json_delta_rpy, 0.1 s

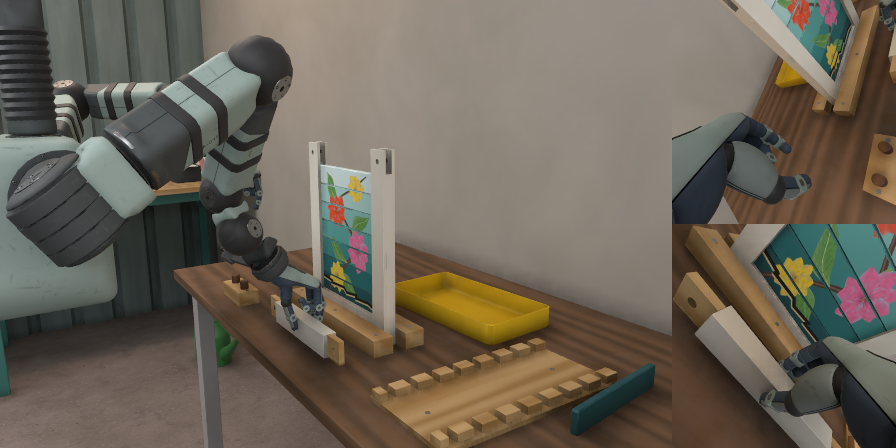R 431 -40 44, 5 -4 -100, 100 2 5, 19, tips 13 25 106, 19 56 108, 3 56 109, -9 33 55. L 463 294 198, -1 0 -100, -87 50 1, 18, tips 13 -18 104, 13 -61 105, 5 -36 62, -8 -34 55. Base. Camera 21 -910 422, 47 86 -21, 87 -49 -3

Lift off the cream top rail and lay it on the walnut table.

{"right": {"position": {"x": 2.4, "y": 0.9, "z": -1.6}, "grip": 0.05}}
